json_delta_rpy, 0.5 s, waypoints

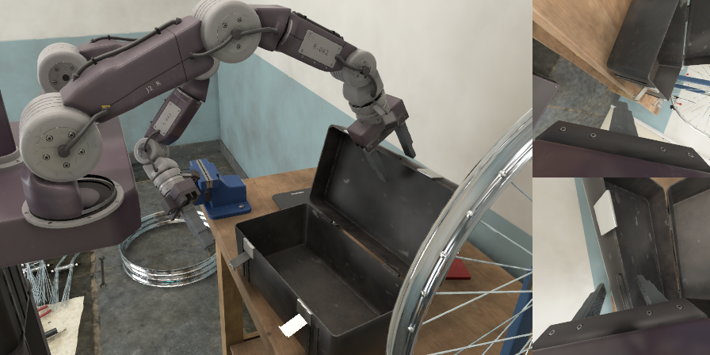R 693 -131 296, 52 4 -86, -85 -13 -52, 66. L 301 8 96, 31 -72 -62, 24 -57 79, 0. Camera 128 -866 729, 30 83 -47, 94 -35 0

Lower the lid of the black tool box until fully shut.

{"right": {"position": {"x": -18.0, "y": -2.4, "z": -12.4}, "rotation": {"roll": 0.0, "pitch": -0.3, "yaw": 0.0}}, "left": {"position": {"x": -0.9, "y": 0.0, "z": 0.2}, "rotation": {"roll": -0.1, "pitch": 0.0, "yaw": 0.0}}}
